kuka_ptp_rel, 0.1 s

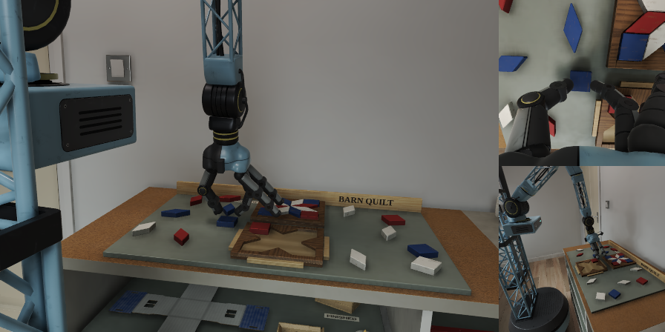R joints 15 48 4 122 -12 -1 83, 623 -95 59, 19 2 -98, 12 -99 0, 30, tips 0 -28 176, 30 124 157, 0 26 179, -30 124 157. Torso joints 635. Camera -352 -446 391, 93 29 -21, 30 -95 2

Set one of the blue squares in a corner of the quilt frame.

PTP_REL {A1 -0.10, A2 0.28, A3 -0.10, A4 -0.03, A5 0.06, A6 -0.28, A7 -0.04}
GRIP(30.0)
